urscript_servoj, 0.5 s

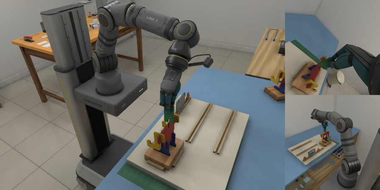R joints 28 25 21 76 -53 79 94, 506 -224 218, 2 -10 -99, -5 -99 10, 0, tips 13 33 105, 13 46 106, 5 37 55. Torso joints 465. Base. Camera 707 -646 586, -47 68 -56, 84 54 -5
servoj([0.4944, 0.4318, 0.3749, 1.3285, -0.9174, 1.3853, 1.6383])
rq_move(255)
set_thumb([0.013, 0.033, 0.105])
set_index([0.013, 0.046, 0.106])
set_middle([0.005, 0.037, 0.055])
set_torso([0.465])
set_base([0.000, 0.000, 0.0000])

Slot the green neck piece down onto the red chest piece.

servoj([0.5126, 0.4172, 0.3760, 1.3670, -0.8995, 1.3476, 1.6406])
set_thumb([0.014, 0.042, 0.102])
set_index([0.014, 0.038, 0.103])
set_middle([0.005, 0.037, 0.054])
set_base([0.000, 0.000, -0.0001])
